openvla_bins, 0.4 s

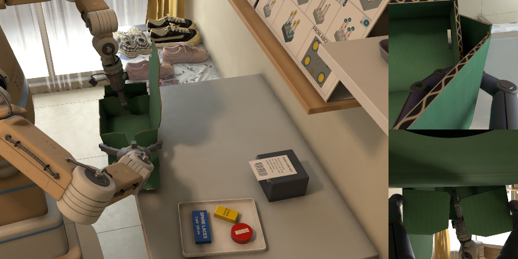R -183 44 1442, -17 -25 95, -99 3 -17, 126, tips 0 -82 142, 0 89 138. L -221 -74 1607, 19 76 62, -17 -59 79, 6, tips 0 22 145, 0 0 144. Base. Camera 1873, 2 -76 -65

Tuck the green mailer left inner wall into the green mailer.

128 128 128 128 128 128 255 128 128 128 128 128 128 126 122 130 106 133 128 113 128 142 130 128 103 130 128 128 128
